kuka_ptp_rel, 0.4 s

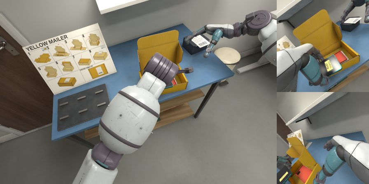R joints 56 34 -22 73 91 -59 9, 843 -221 936, -11 82 -56, 99 13 0, 119, tips 21 -14 152, 30 129 154, 5 130 154. L joints 64 31 -52 106 27 -81 48, 738 51 900, 0 -2 -100, -99 12 -1, 67, tips 22 -13 153, 30 -100 155, 5 -101 155. Torso joints 498. Base. Camera 377 206 1426, 55 -8 -83, -33 -94 -12

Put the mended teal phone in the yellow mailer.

R: PTP_REL {A1 -0.20, A2 0.07, A3 -0.03, A4 0.31, A5 -0.10, A6 0.11, A7 0.17}
L: PTP_REL {A1 2.58, A2 -6.12, A3 -1.78, A4 -8.91, A5 -1.67, A6 1.82, A7 -1.76}
L: GRIP(51.6)
